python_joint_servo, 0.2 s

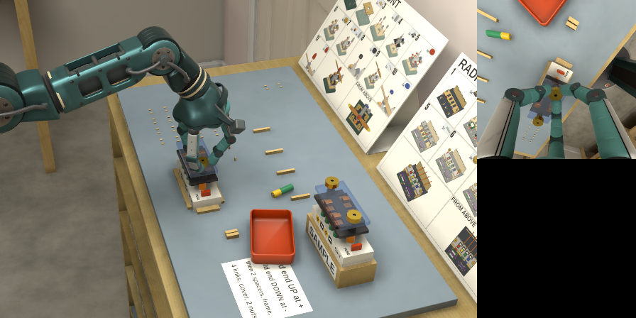R joints 21 16 88 -7 -64 -170, 505 -171 946, 0 0 -100, -87 50 0, 17, tips 0 -18 152, 14 8 151, -15 8 151. Torso joints 835. Base. Camera -174 -954 1737, 56 57 -61, 72 -69 2
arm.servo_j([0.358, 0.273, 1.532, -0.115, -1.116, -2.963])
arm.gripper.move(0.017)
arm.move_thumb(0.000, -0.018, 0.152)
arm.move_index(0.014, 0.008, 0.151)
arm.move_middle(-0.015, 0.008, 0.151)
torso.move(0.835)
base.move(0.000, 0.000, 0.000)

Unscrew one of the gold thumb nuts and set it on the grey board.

arm.servo_j([0.358, 0.273, 1.532, -0.115, -1.117, -2.962])
arm.gripper.move(0.003)
arm.move_thumb(0.000, -0.008, 0.147)
arm.move_index(0.005, 0.000, 0.145)
arm.move_middle(-0.005, 0.001, 0.146)
